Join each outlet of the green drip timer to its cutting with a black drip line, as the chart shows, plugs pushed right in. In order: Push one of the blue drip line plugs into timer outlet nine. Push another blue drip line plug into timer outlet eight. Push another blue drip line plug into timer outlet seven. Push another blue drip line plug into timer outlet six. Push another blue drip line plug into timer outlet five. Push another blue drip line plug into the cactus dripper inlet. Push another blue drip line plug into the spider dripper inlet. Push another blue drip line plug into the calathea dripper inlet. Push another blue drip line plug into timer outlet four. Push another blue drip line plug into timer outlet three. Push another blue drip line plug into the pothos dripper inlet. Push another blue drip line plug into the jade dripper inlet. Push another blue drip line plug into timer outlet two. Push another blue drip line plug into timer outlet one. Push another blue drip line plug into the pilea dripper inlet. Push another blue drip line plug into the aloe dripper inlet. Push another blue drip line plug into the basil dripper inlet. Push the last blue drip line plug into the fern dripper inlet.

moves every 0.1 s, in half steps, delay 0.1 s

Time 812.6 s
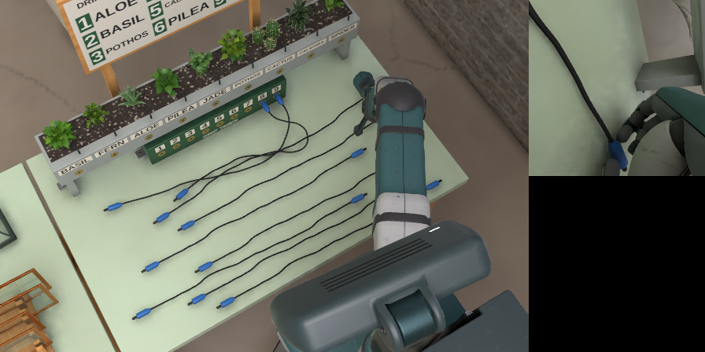C565 R571920506545584529449498586013t517527606i517567607m507543574e561798424

hold
hold
Ri500495500
Rt500502500
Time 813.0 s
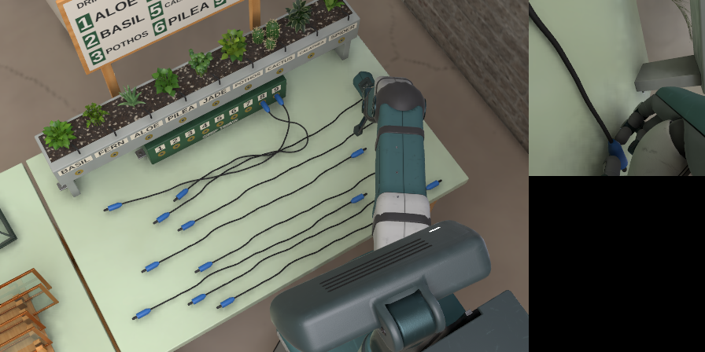C565 R571920506545584529449498586008t517531606i518563607m507543574e561798424

Ri500496501
Rt500503501i500496501
Rt500503501i500496501
Rt500499500i500499500
Rt501505496i501494496m500500498
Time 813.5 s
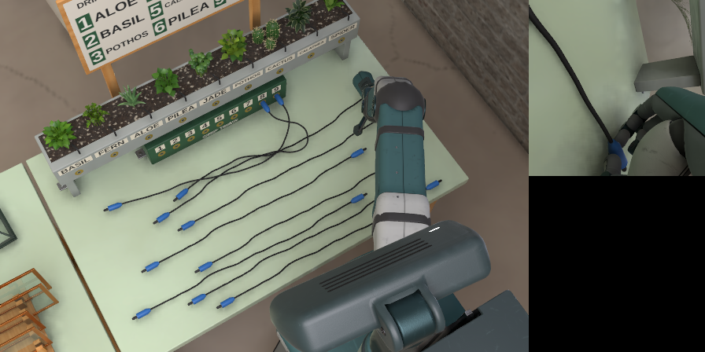C565 R571920506545584529449498586003t517533607i518559608m507543574e561798424

Rt502512493i503488492m500500497
Rt503517490i504484490m500500497
R501500498t502516492i503485491m500500497
R497480496497498496500t502516492i502483491m500500497
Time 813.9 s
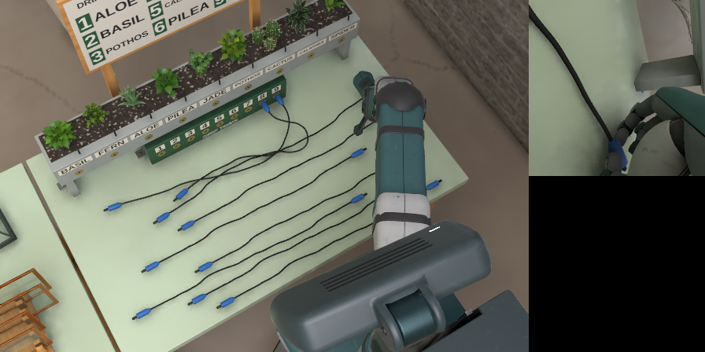C565 R571920506545584529449498586002t518534605i519559607m507544571e561798424

R496452498496494494500m500500497
R488424497492484485500t501515492i503485491m500500497
R481410493486474478500t501514493i503487492m500500497
R476406491482464472500t501512494i502488493m500500497
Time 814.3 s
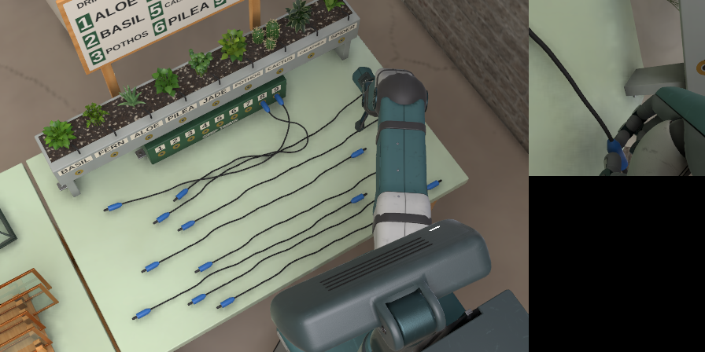C565 R570911506548583529444503583002t518534606i519558608m507544568e560788424

R474412485480460468500t502514492i503487491m500500497
R469424477478456467500t501515491i503485490m500500497
R463438467480452468500t502517490i504484489m500501498
R456456453481452469500
